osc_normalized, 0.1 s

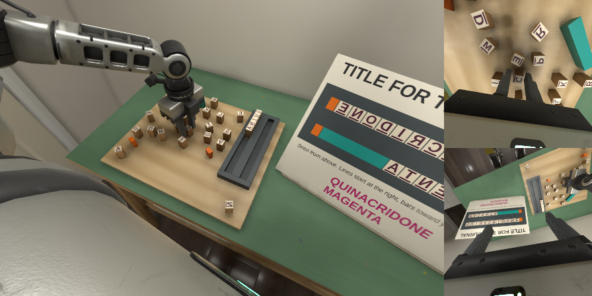R 402 28 463, 0 0 -100, 0 100 0, 110. L 399 338 45, 0 0 -100, 99 -15 0, 28. Base. Head 32 53. Camera 103 39 496, 51 31 -80, 52 -85 0

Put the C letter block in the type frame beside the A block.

[0.000, 0.000, 0.000, 0.000, 0.000, 0.000, -1.00, -0.001, -0.001, -0.003, 0.007, -0.010, 0.000, 0.82, 0.000, 0.000, 0.000, 0.000, 0.000]
